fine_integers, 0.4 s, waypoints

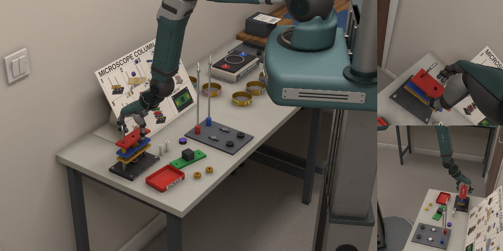R 562 -249 129, 0 0 -100, 89 -46 0, 58, tips 15 11 124, 24 83 126, 6 83 126. Base. Camera 172 1423 1220, 10 -84 -53, -99 -12 0
56163,-24874,12950,-26874,-16266,68,5769,1492,1051,12445,2416,8307,12555,624,8333,12555,0,0,0

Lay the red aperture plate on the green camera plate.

56123,-24808,12177,-26927,-16254,37,5792,1499,1072,12419,2413,8326,12555,620,8351,12559,17,0,7
